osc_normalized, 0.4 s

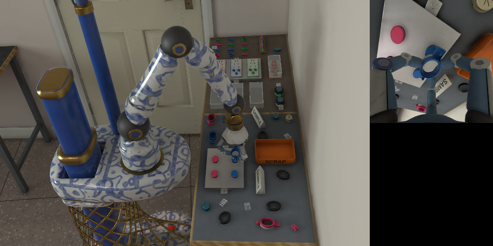R 399 95 812, 0 0 -100, 100 0 0, 35, tips 0 -26 132, 22 13 132, -22 13 132. Base. Camera 447 -1066 2035, -14 73 -67, 99 10 -11

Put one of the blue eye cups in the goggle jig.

[-0.008, 0.016, -0.021, 0.000, 0.000, 0.000, 0.71, 0.000, 0.000, 0.000, 0.000, 0.000, 0.000, 0.000, 0.000, 0.000, 0.000, 0.000, 0.000]
